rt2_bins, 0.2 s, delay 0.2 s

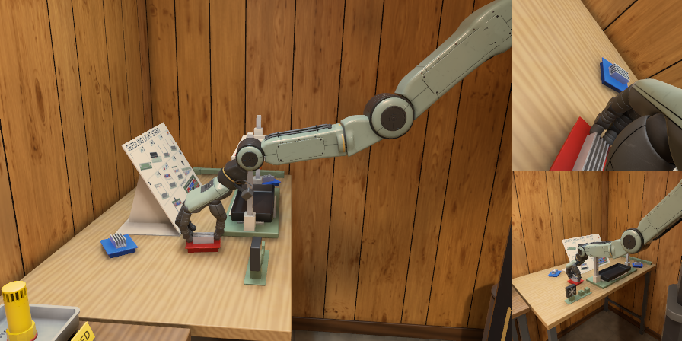R 311 699 38, 21 -3 -98, 16 99 0, 51, tips 20 21 148, 28 91 150, 5 91 150, -16 86 146. Base. Camera -667 800 489, 93 -23 -27, -24 -97 1

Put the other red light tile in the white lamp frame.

0 131 128 147 127 128 128 175 128 128 128 128 128 128 128 128 128 128 128 128 128 128 128
